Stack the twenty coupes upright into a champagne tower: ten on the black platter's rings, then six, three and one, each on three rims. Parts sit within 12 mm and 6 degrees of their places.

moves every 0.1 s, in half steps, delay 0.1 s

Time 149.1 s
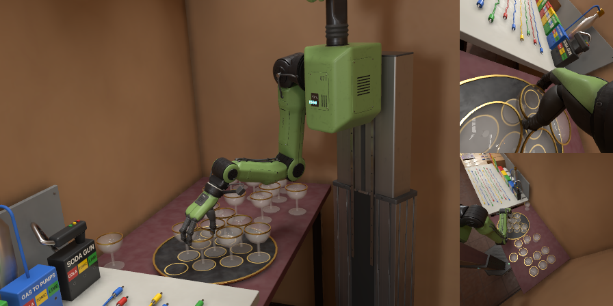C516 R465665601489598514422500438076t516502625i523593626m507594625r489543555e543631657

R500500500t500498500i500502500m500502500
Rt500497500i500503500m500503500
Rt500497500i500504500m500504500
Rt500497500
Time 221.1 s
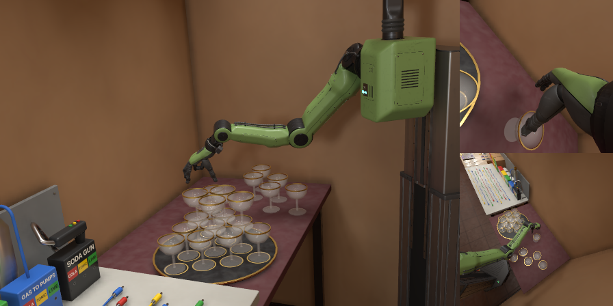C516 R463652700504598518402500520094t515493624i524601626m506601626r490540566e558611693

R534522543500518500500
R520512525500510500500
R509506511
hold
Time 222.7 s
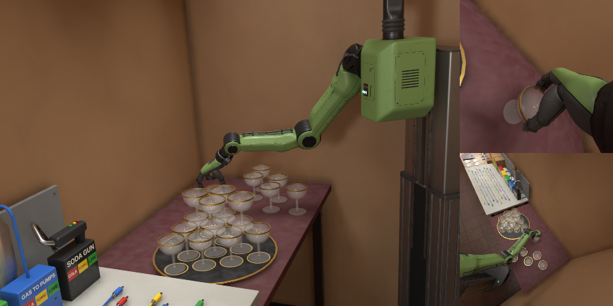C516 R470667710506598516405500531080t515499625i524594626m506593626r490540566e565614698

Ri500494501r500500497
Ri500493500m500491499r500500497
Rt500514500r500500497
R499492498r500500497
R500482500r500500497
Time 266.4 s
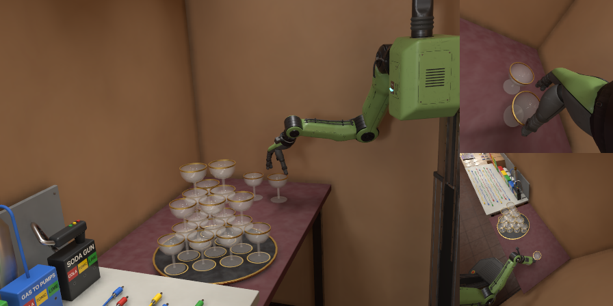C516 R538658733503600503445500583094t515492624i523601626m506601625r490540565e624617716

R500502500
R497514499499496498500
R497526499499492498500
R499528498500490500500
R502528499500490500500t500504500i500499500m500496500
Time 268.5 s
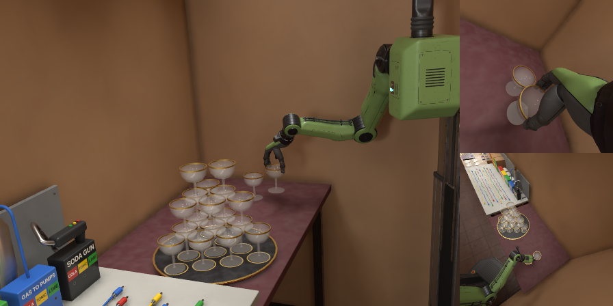C516 R535653730503600503442500581076t516502625i524593626m506593625r490541557e622618715

R443430443500472500500
R439442437500466500500
R437450433500464500500r500501499
R437452429500462500500
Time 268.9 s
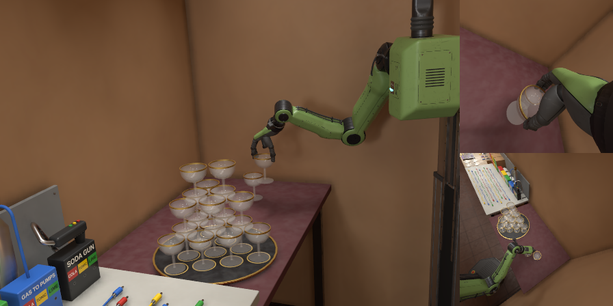C516 R522639718503600503426500568076t516502625i524593626m506593625r490542556e610618709

R437452426500462500500
R438450423500462500500
R438450421500462500500
R442448418498464501500
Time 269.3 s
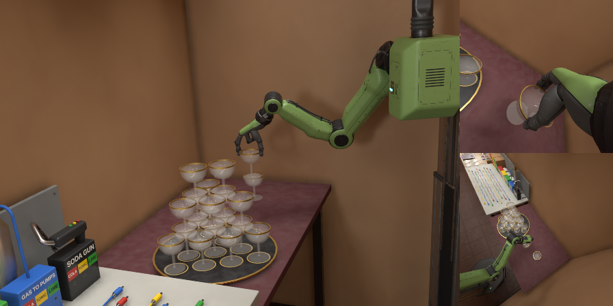C516 R509628702502600504410500544076t516502625i524593626m506593625r490543556e596616697

R444448417498466501500
R445448416500466500500
R447448415500466500500
R449448414501466502500
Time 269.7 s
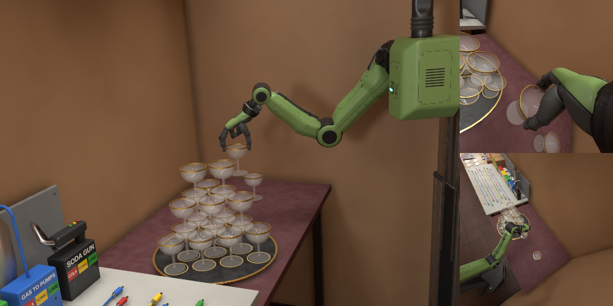C516 R497617685502600504402501519076t516502625i524593626m506593625r490543556e582610684

R449448411499468503500
R451448410498470501500
R454448411500472500500
R457448409500472500500
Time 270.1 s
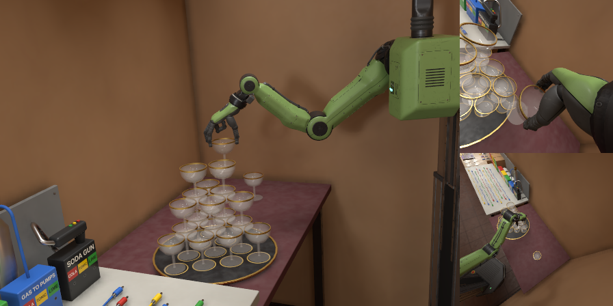C516 R486606666500600504400500495076t516502625i524593626m506593625r490543556e571600672

R459450408500474500500
R462454408498476501500
R465462411499478503500
R470486422499482503500
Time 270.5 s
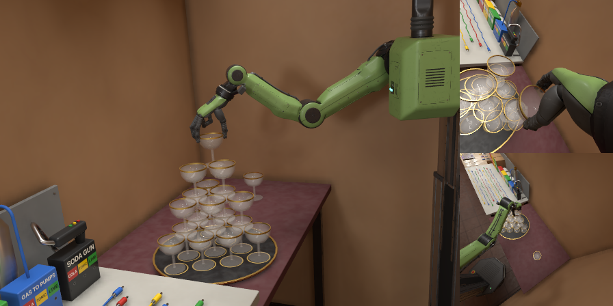C516 R477596647500600504403501476076t516502625i524593626m506593625r490543556e562586661

R477510437500486500500
R486538459500490500500t499516500i499494501m501489499
R494554480
R499550491
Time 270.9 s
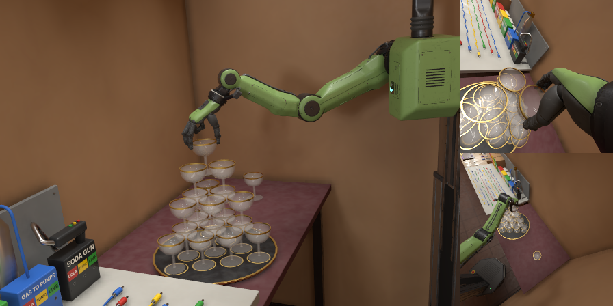C516 R472601635499600505406501467076t515502625i524593626m506593625r490543556e560580654

R501532497
hold
R503504501
hold
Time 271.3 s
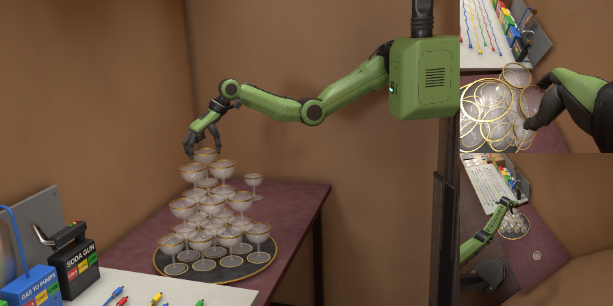C516 R472606634499600504406500467076t515502625i524593626m507593625r490543556e562583654

R500500500500500500500
hold
hold
R502506499503496501500
R502514499503494501500
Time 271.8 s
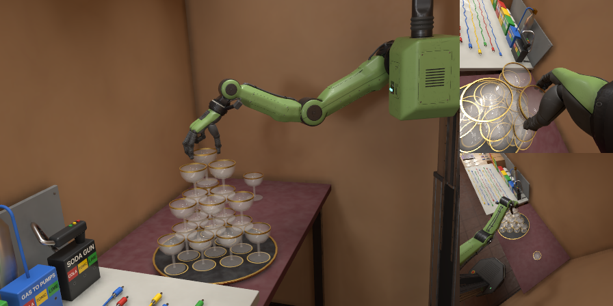C516 R472607634499600504406500467076t515502625i524593626m507593625r490543556e562583654

R502520499
R502518499
R500516500
R500512500
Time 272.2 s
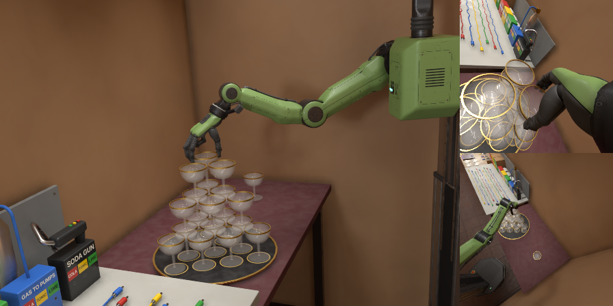C516 R472610634498600505407500464076t515502625i524593626m507593625r490543556e563585654

R500508500
R500504500t501512501i499496501m500492500
R500502500t500504500i500499500m500497500
R500502500t500499500i500501500m500501500
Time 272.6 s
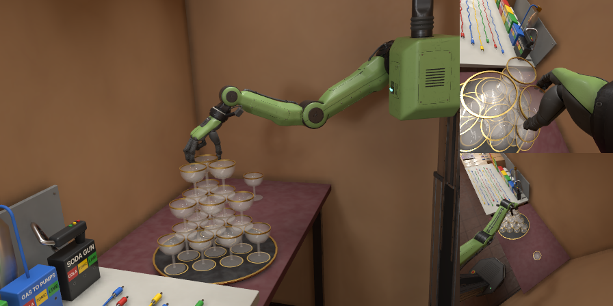C516 R472613634498600505407500464076t515502625i524594626m506593625r490543556e563586654

Rt500498500i500502500m500502500
Rt500497500i500503500m500503500
Rt500497500i500504500m500504500
Ri500501500m500503500
Rt500497500m500503500r500498504
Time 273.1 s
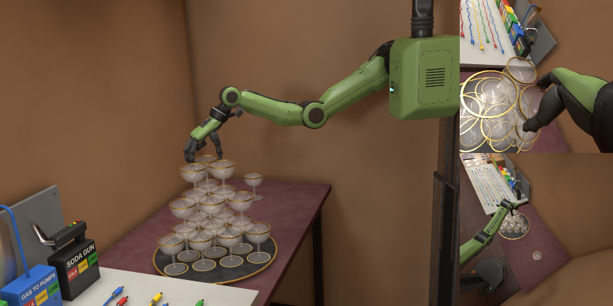C516 R472613634498600505407500464085t515497624i524598626m506597625r490543556e563586654

R501492502i500500499r500497506
R501482502r500498508
R500462500
R501446502500500500500t500498500i500503500m500502500r500500504
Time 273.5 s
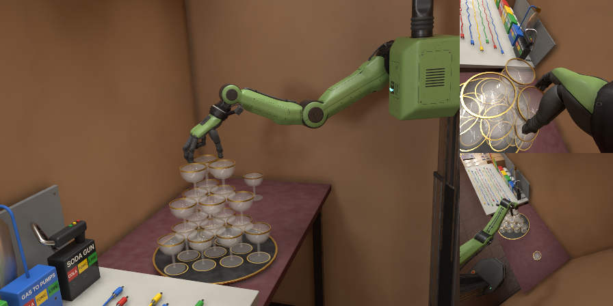C516 R472610635498600505407500464089t515495624i524598625m506599625r490540563e563585654

R505430511500502500500
R510428524500506500500t500498500
R517448546500510500500r500500501
R524476565500516500500
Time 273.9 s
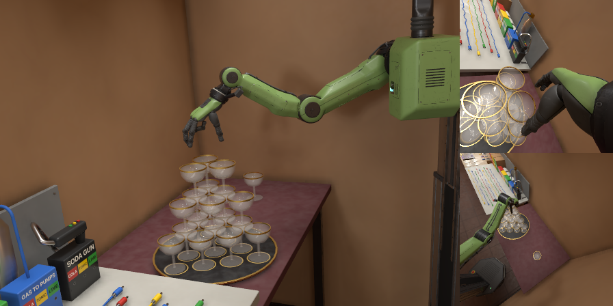C516 R474596638498600506406500467093t515492624i524601625m507601625r490540565e561581655

R530510582499522498500
R533534590497526499500
R533550595499528498500
R532558593499530498500
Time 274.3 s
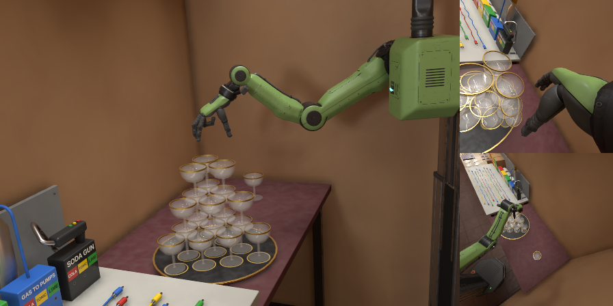C516 R480599656499600505401499484093t515492624i524601625m507601625r490540566e564589663

R531560591500532500500
R533562590500532500500
R534562592500532500500
R534560592500534500500
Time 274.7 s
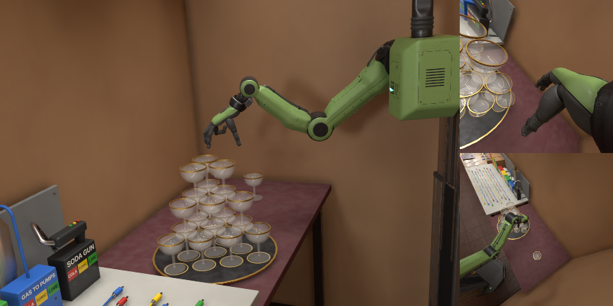C516 R488612675500600504400500507093t515492624i524601625m507601625r490540566e572602675

R534560592497534499500
R533560590497536499500
R532562593498536501500
R532560593500534500500
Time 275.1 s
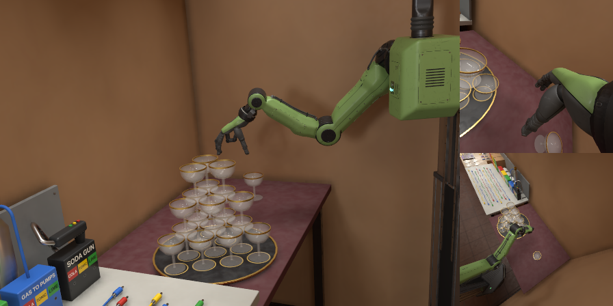C516 R495626695501600502406500533093t515492624i524601625m507601625r490540566e582609687

R534560592500534500500
R534560592498534501500
R536560591498534501500
R536560591498534501500
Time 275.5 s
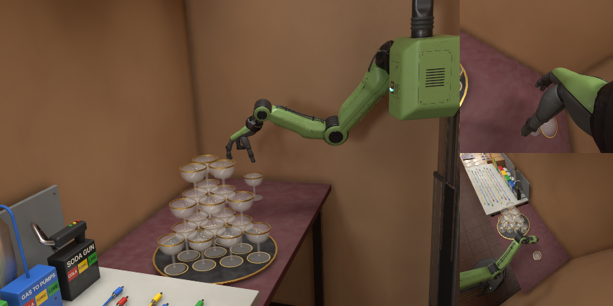C516 R502639715501600501417500556093t515492624i524601625m507601625r490540566e591613699

R533560590498532501500
R532558589500532500500
R531552580500528500500
R525542567501522502500
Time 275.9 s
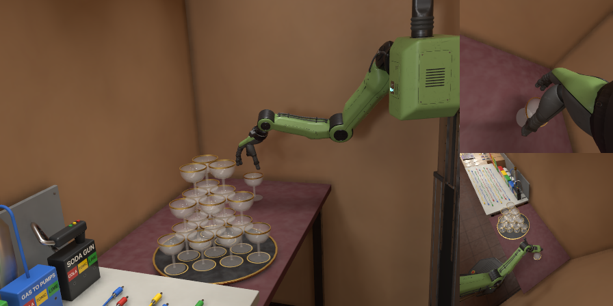C516 R509652734501600500434500575093t515492624i524601625m507601625r490540566e598613708

R518530548501514502500
R513518528500508500500
R507506512
R503500505
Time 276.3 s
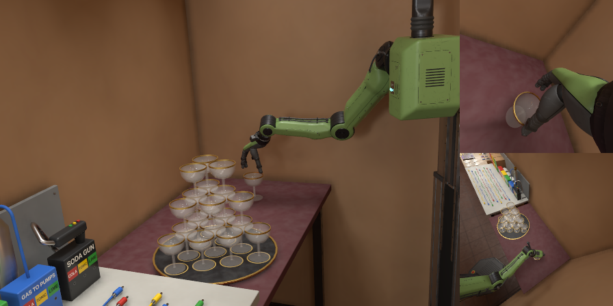C516 R512658742500600500441500581093t515492624i524601625m507601625r490540566e600612711

hold
R500498500500500500500
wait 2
R499498498
R497498499
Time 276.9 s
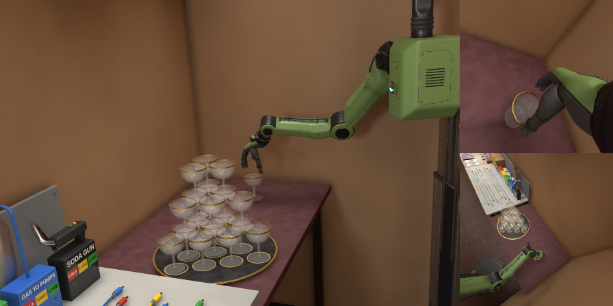C516 R512658743500600500441500581093t515492624i524601625m507601625r490540566e601612712

hold
hold
hold
R501514497500498500500
R501528497500494500500
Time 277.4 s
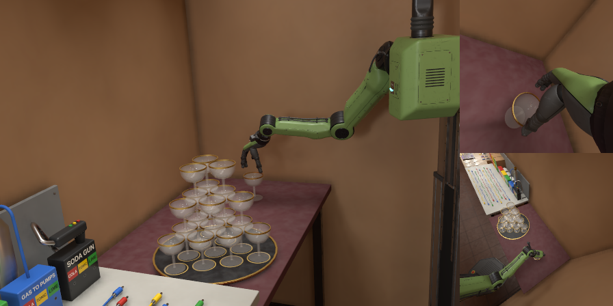C516 R512658743500600500441500581093t515492624i524601625m507601625r490540566e600612712

R502532499500494500500
R502528499500496500500t500503500i500496500m500496500
R502524499500496500500t500511500i500488500m500488500
R500518500500496500500t500511500i500488500m500488500
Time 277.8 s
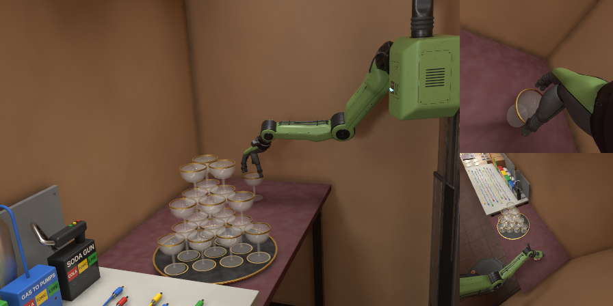C516 R512664742500600500438500579092t515493625i524600625m507600625r490540566e601613710

R500512500t500510500i500496500m500495500
R501510497500498500500t500503501i499501500m500499500
Rt501510502i499497501m500496500r500500498
R500504500t501516502i499492501m500492500r500500497
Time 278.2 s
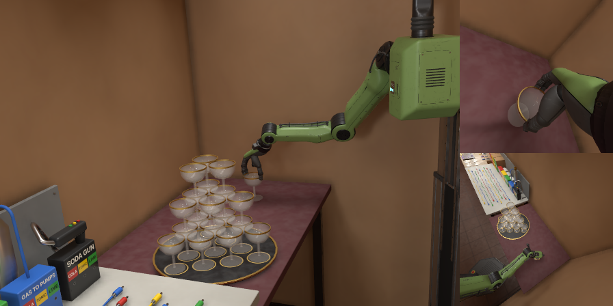C516 R512666742500600500437500577080t515499624i524593625m506594625r490540566e601613710

Rt501517501i499491501m500491500
Rm500491500r500500497
Rr500500497
R500494500500502500500
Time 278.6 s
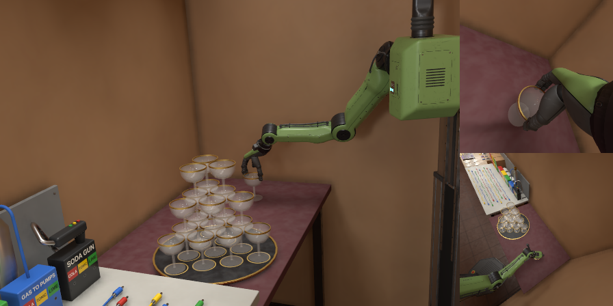C516 R512667742500600500437500577077t515501625i524592626m506593625r490540562e601613710

R500484500500504500500r500500497
R500466496500506500500
R501448487500506500500r500501497
R505432466500502500500
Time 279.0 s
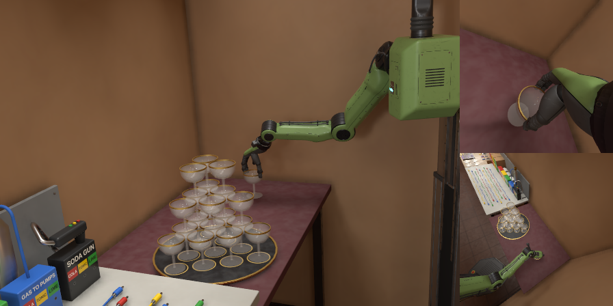C516 R512662742500600500439500579077t515501625i524592626m506593625r490540559e601613710

R507424444500496500500
R507426425500486500500r500501499
R506432411500480500500
R504438405500474500500
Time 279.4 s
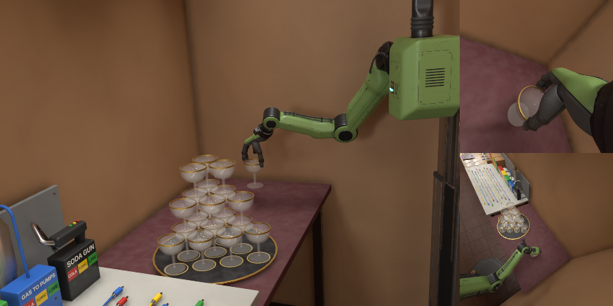C516 R514646729500600500434499576077t515501625i524592626m506594625r490542557e603614710

R501438407499472498500t500516500r500501499
R498438407499470498500
R494436407500468500500
R491434407500466500500
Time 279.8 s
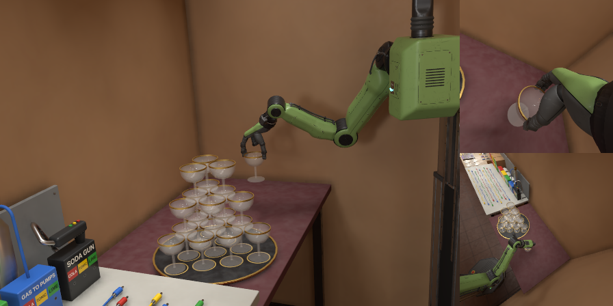C516 R514633710500600500420500560077t515501625i524592626m506594625r490543556e601617703

R489434408499464498500
R485436408499464498500
R481436410500464500500
R480434411500464500500
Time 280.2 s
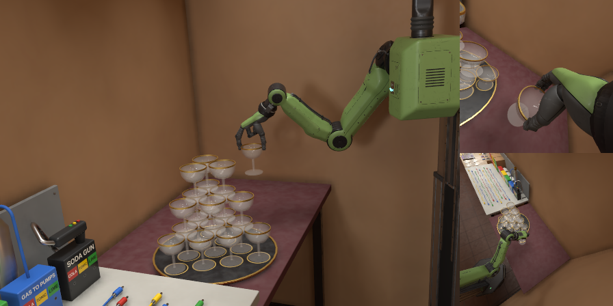C516 R512619690500600500407500537077t515501625i524592626m506594625r490543556e593616691

R475434412500464500500
R473434411500464500500
R469436413500464500500
R466434415500466500500
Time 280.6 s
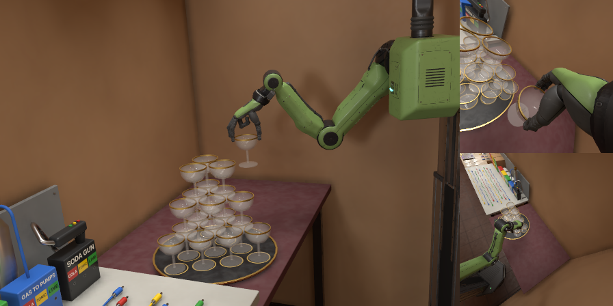C516 R506605672500600500400500510077t515501625i524592626m506594625r490543556e581611677

R464434416500468500500t499515501
R462434417498470501500
R459436419498474501500
R456436422500476500500
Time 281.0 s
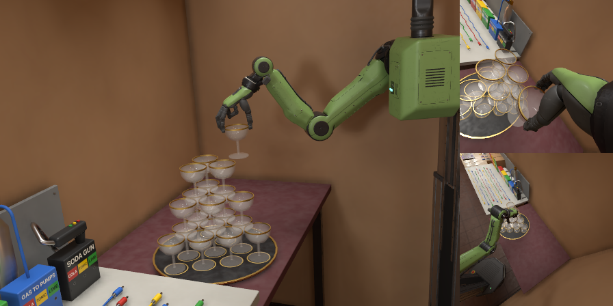C516 R498591654500600500401500486077t514501625i524592626m506593625r490543556e570599664

R454436423500478500500
R449434423498484501500
R446436425498488501500
R445442428498490501500
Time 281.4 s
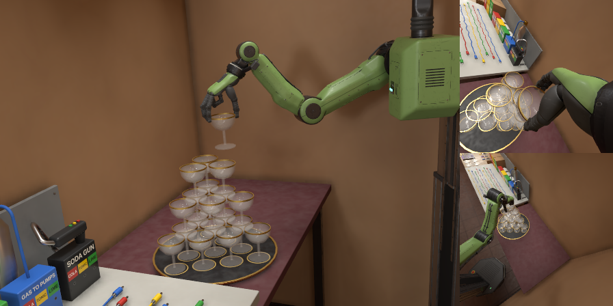C516 R487577638501600500404501472077t514501625i524592626m506593625r490543556e561582655

R446454432499492503500
R453478444
R460506459498498501500t501516501i500492500
R472534475498498501500
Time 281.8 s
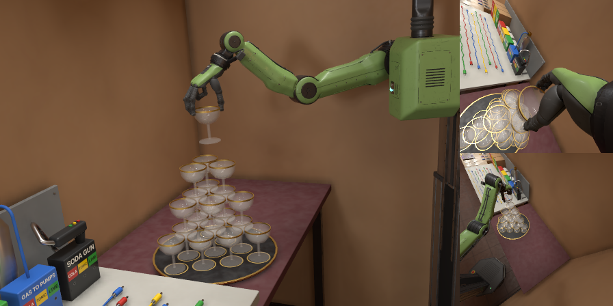C516 R477570624500600500406501467077t514501625i524592626m506593625r490543556e557564649

R484552486498496501500
R494548494
R499532498
R501514502
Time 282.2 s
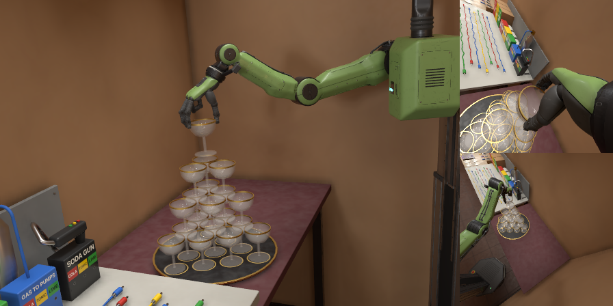C516 R473579621500600500406500465077t514501625i524592625m506593625r490543556e557565648

hold
hold
hold
Rt502516501i499492501
hold
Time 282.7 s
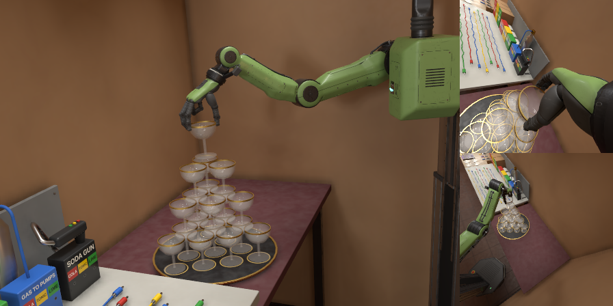C516 R474580622500600500406500465077t514501625i524592625m506593625r490543556e558566648

hold
R503500501
hold
hold
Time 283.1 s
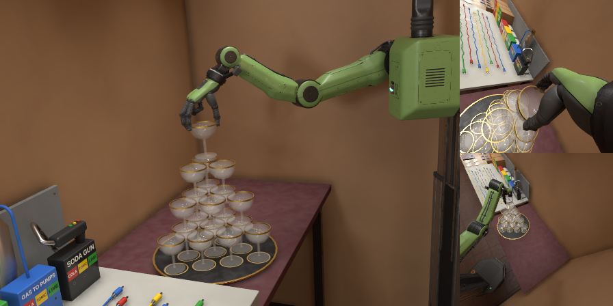C516 R474580622500600500406500465077t515501625i524592626m506593625r490543556e558567648

R500498500
hold
R500502500
R500508500500498500500
R502514499
R502518499500498500500
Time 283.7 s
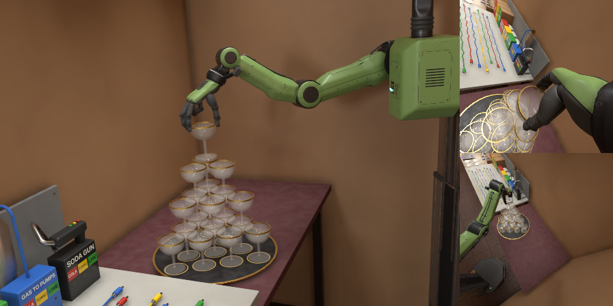C516 R474581622500600500406500465077t515501625i524592626m506593625r490543556e558567648

R500518500
R500512500
R500508500
R500506500
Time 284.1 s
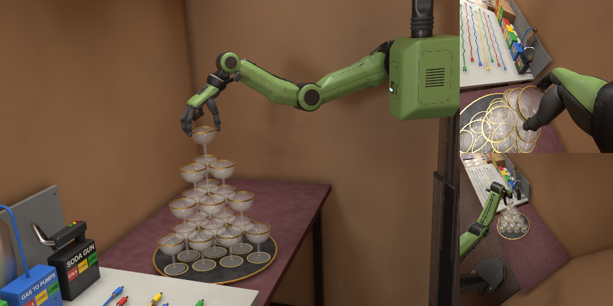C516 R474585622500600500407500464077t515501625i524592626m506593625r490543556e558570648

R502504499t500508501i499496501m500496500
R502504499t499500500i500499500m500499500
Rt500499500i500501500m500502500
Rt500498500i500503500m500503500
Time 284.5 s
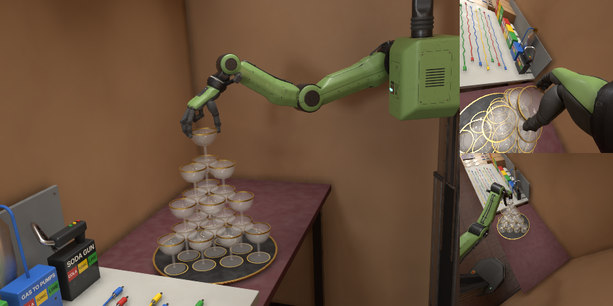C516 R474586622500600500407500464079t515499625i524593626m506594626r490543556e559570648

Rt500498500i500504500m500504500
hold
Ri500501500m500501500
R500496500i500502500m500501500r500499504
R500490500t500499500m500501500r500499505
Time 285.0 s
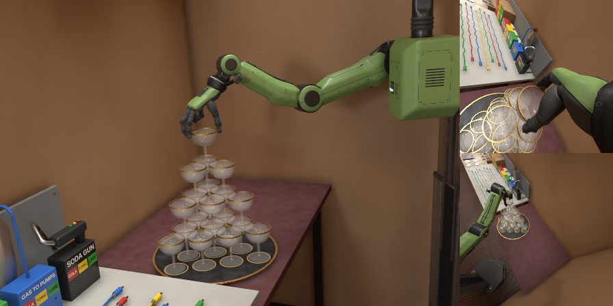C516 R474586621500600500407500464086t515496625i524597626m506598626r490543556e559571648

R500478500r500499505
R501466502t500499500m500501500r500499505
R503450508500502500500t500492499i500507499m500508500r500499505
R504438518500506500500r500499504
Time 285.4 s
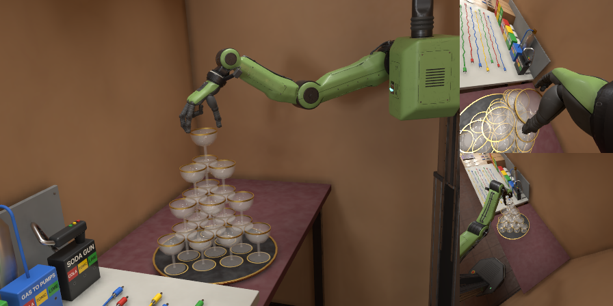C516 R474581622500600500407500464089t515495625i524599626m506599626r490541563e558568648

R508440540500510500500i500506499
R515452561500512500500
R518472578500516500500
R521490591499518498500
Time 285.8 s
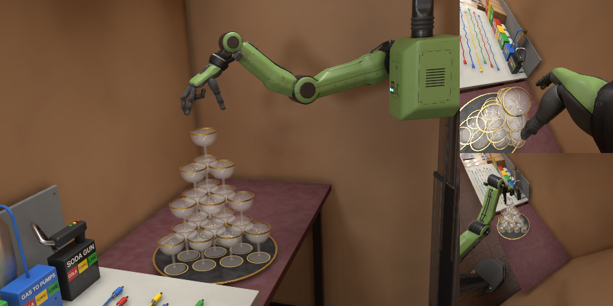C516 R476569632499600500404499472096t515488623i524605625m506606626r490540566e556564651

R522504595500520500500
R523508597500522500500
R520510589501522497500
R516508575501520497500
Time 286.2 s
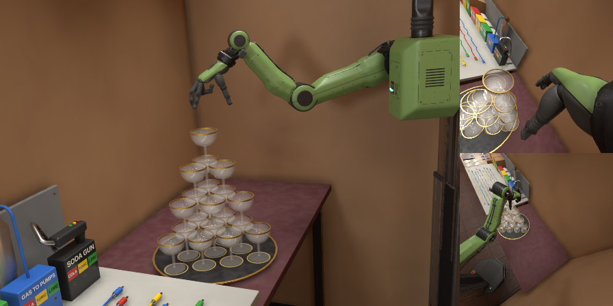C516 R481570652499600500401499487096t515488623i524604625m506606626r490540566e556571661

R512506554500514500500
R508504535500510500500
R504502521
hold
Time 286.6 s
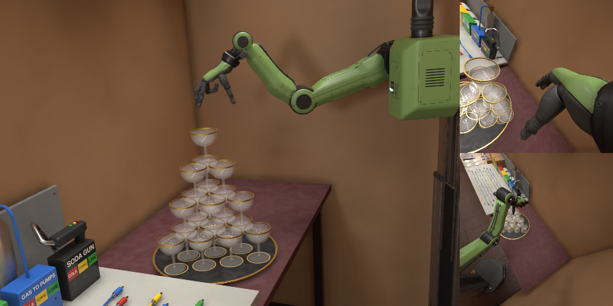C516 R483571662500600500400500497096t515488623i524604625m506606626r490540566e557575668

hold
R500500500500500500500
hold
hold
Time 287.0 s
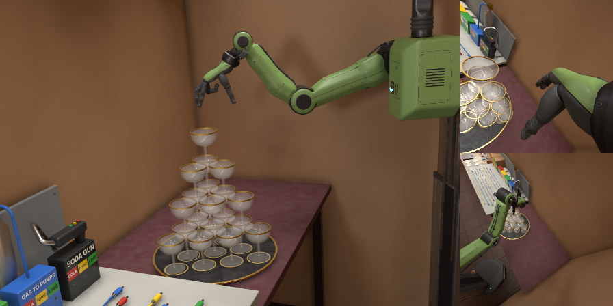C516 R484571663500600500400500498096t515488623i524604625m506606626r490540566e557575668

hold
hold
hold
hold
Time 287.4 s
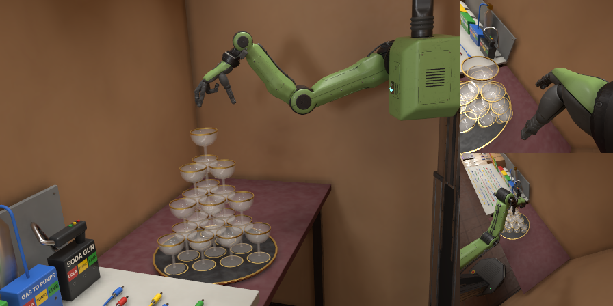C516 R484571663500600500400500498096t515488623i524604625m506606626r490540566e557575668

done
